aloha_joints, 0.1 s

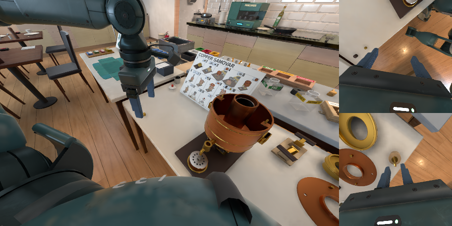R joints 98 71 -113 45 -77 81 -42, 425 -669 112, 0 0 -100, 26 -97 0, 28. L joints 143 52 -121 126 123 -84 -18, 330 200 282, 0 0 -100, -99 -15 0, 90. Torso joints 316. Base. Head 22 45. Camera 105 30 507, 66 26 -70, 37 -93 0
[2.497, 0.900, -2.107, 2.191, 2.148, -1.467, -0.313, 0.82, 1.718, 1.235, -1.975, 0.785, -1.345, 1.418, -0.736, 0.26, 0.316, 0.000, 0.000, 0.000, 0.381, 0.780]

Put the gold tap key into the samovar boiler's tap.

[2.497, 0.900, -2.107, 2.191, 2.148, -1.467, -0.313, 0.82, 1.713, 1.236, -1.975, 0.790, -1.344, 1.411, -0.733, 0.26, 0.316, 0.000, 0.000, 0.000, 0.381, 0.780]
